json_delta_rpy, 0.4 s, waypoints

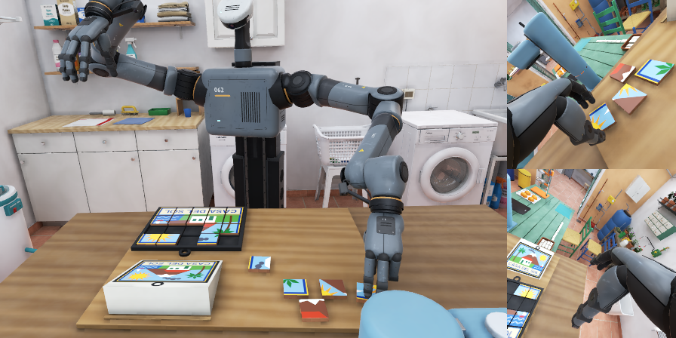R 562 -200 453, 0 0 -100, 100 0 0, 96, tips 17 -13 122, 29 106 123, 6 107 125, -18 107 121. L 649 464 51, 1 1 -100, -100 -1 -1, 57, tips 17 -10 124, 27 -83 125, 6 -83 124, -13 -40 66. Base. Camera 1251 410 497, -90 -29 -34, -29 96 -3

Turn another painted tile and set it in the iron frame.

{"right": {"position": {"x": -0.2, "y": -0.2, "z": 0.1}, "index": {"index_x": 0.0, "index_y": -0.1, "index_z": 0.0}, "middle": {"middle_x": 0.0, "middle_y": -0.1, "middle_z": 0.0}, "ring": {"ring_x": 0.0, "ring_y": -0.1, "ring_z": 0.0}}, "left": {"position": {"x": 1.2, "y": -5.5, "z": -16.1}, "rotation": {"roll": -0.2, "pitch": 0.7, "yaw": 0.0}, "grip": 0.57, "thumb": {"thumb_x": 0.0, "thumb_y": -2.0, "thumb_z": 0.0}, "index": {"index_x": 0.0, "index_y": 2.0, "index_z": 0.0}, "middle": {"middle_x": 0.0, "middle_y": 0.4, "middle_z": 0.0}, "ring": {"ring_x": -0.1, "ring_y": -0.4, "ring_z": -0.1}}}
